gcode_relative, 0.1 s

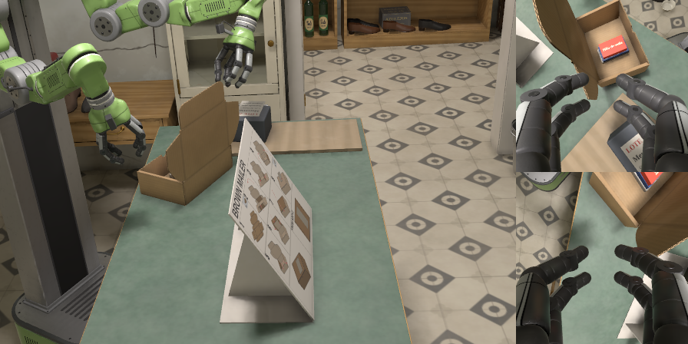R 553 -235 205, 7 27 -96, 66 71 25, 29, tips 18 -23 147, 18 23 147, -18 23 147, -18 -22 147. L 581 169 241, -4 -60 -80, -92 33 -20, 30, tips 18 23 146, 18 -23 146, -18 -22 146, -18 23 147. Base. Camera 1628 -1308 949, -48 73 -49, 85 52 -6

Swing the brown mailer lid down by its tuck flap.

T1 G91 G1 X4.9 Y10.5 Z6.2 A3.5 B3.1 C-3.5 S29.3
T2 G91 G1 X6.2 Y-9.6 Z7.9 A-3.9 B3.1 C3.3 S30.6
